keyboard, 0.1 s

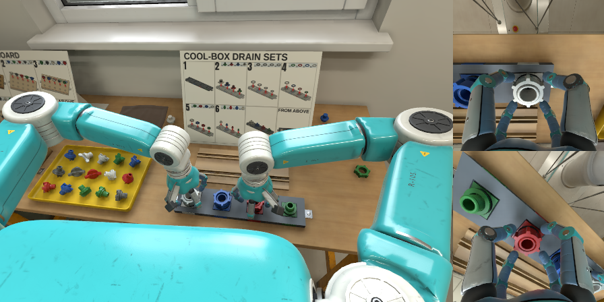R 31 591 295, 1 100 1, -97 1 24, 56, tips 0 -35 123, 35 0 123, 0 35 123, -34 0 123. L -149 592 322, 0 100 -1, -81 -1 -59, 61, tips 0 38 122, 37 0 122, 0 -37 122, -37 0 122. Base. Camera 630, -6 78 63, 100 8 0

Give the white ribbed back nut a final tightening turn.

L> r8 z14 thumb 0 -1 0 index -2 0 0 middle 0 2 0 ring 1 0 1
